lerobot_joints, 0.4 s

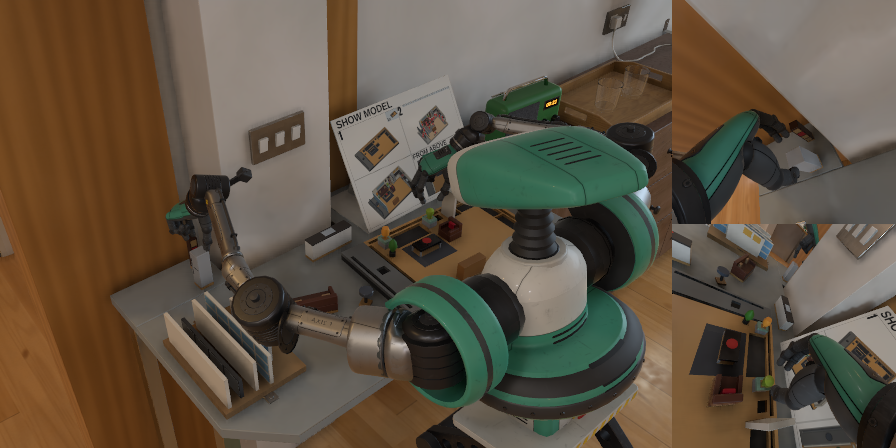R joints 110 70 -105 91 123 -54 -52, 549 -292 108, 4 5 -100, 49 87 6, 31, tips 15 24 125, 24 70 126, 6 70 125, -10 40 66, -22 39 60. L joints 88 30 -61 55 51 -68 28, 743 255 131, 0 0 -100, -99 -12 0, 48, tips 15 -15 124, 24 -78 125, 6 -78 125, -10 -40 66, -22 -39 59. Torso joints 201. Base. Camera -405 777 1070, 63 -50 -59, -63 -77 -1
{"right_j1.pos": 110.0, "right_j2.pos": 70.4, "right_j3.pos": -105.2, "right_j4.pos": 91.5, "right_j5.pos": 123.5, "right_j6.pos": -54.3, "right_j7.pos": -51.5, "right_grip.pos": 32, "right_thumb_x.pos": 14.9, "right_thumb_y.pos": 23.7, "right_thumb_z.pos": 124.5, "right_index_x.pos": 23.9, "right_index_y.pos": 69.7, "right_index_z.pos": 125.7, "right_middle_x.pos": 6.4, "right_middle_y.pos": 69.7, "right_middle_z.pos": 125.1, "right_ring_x.pos": -9.9, "right_ring_y.pos": 40.0, "right_ring_z.pos": 65.9, "right_little_x.pos": -21.7, "right_little_y.pos": 39.1, "right_little_z.pos": 59.6, "left_j1.pos": 87.8, "left_j2.pos": 29.9, "left_j3.pos": -61.2, "left_j4.pos": 55.0, "left_j5.pos": 51.0, "left_j6.pos": -68.4, "left_j7.pos": 28.4, "left_grip.pos": 50, "left_thumb_x.pos": 15.1, "left_thumb_y.pos": -15.1, "left_thumb_z.pos": 124.3, "left_index_x.pos": 23.7, "left_index_y.pos": -78.4, "left_index_z.pos": 125.4, "left_middle_x.pos": 5.9, "left_middle_y.pos": -78.3, "left_middle_z.pos": 125.3, "left_ring_x.pos": -9.8, "left_ring_y.pos": -40.1, "left_ring_z.pos": 66.1, "left_little_x.pos": -21.7, "left_little_y.pos": -39.4, "left_little_z.pos": 59.5, "t1.pos": 200.8, "forward.pos": 0.0, "left.pos": 0.0, "turn_left.pos": 0.0}

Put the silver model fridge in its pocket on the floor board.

{"right_j1.pos": 110.0, "right_j2.pos": 70.4, "right_j3.pos": -105.2, "right_j4.pos": 91.4, "right_j5.pos": 123.5, "right_j6.pos": -54.3, "right_j7.pos": -51.6, "right_grip.pos": 32, "right_thumb_x.pos": 14.8, "right_thumb_y.pos": 23.3, "right_thumb_z.pos": 124.5, "right_index_x.pos": 23.1, "right_index_y.pos": 70.3, "right_index_z.pos": 125.7, "right_middle_x.pos": 6.4, "right_middle_y.pos": 69.8, "right_middle_z.pos": 125.0, "right_ring_x.pos": -10.0, "right_ring_y.pos": 40.1, "right_ring_z.pos": 65.6, "right_little_x.pos": -21.5, "right_little_y.pos": 39.1, "right_little_z.pos": 59.6, "left_j1.pos": 84.5, "left_j2.pos": 30.3, "left_j3.pos": -61.0, "left_j4.pos": 54.6, "left_j5.pos": 51.1, "left_j6.pos": -64.7, "left_j7.pos": 26.5, "left_grip.pos": 35, "left_thumb_x.pos": 15.2, "left_thumb_y.pos": -23.0, "left_thumb_z.pos": 124.4, "left_index_x.pos": 23.7, "left_index_y.pos": -69.8, "left_index_z.pos": 125.4, "left_middle_x.pos": 5.9, "left_middle_y.pos": -69.8, "left_middle_z.pos": 125.3, "left_ring_x.pos": -9.9, "left_ring_y.pos": -40.3, "left_ring_z.pos": 66.6, "left_little_x.pos": -21.3, "left_little_y.pos": -39.7, "left_little_z.pos": 59.6, "t1.pos": 200.8, "forward.pos": 0.0, "left.pos": -0.2, "turn_left.pos": 0.0}
